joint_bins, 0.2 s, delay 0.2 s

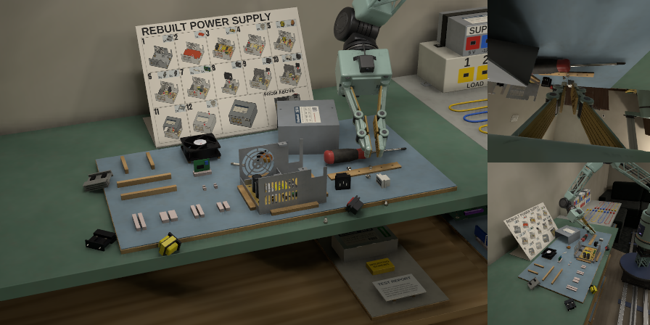R joints -7 57 85 40 86 27, 700 301 67, -64 56 -53, -66 -75 -1, 14. Torso joints 67. Base. Camera -236 1515 816, 66 -59 -46, -68 -74 -3

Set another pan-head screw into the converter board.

115 122 126 99 122 113 20 128 128 128 128
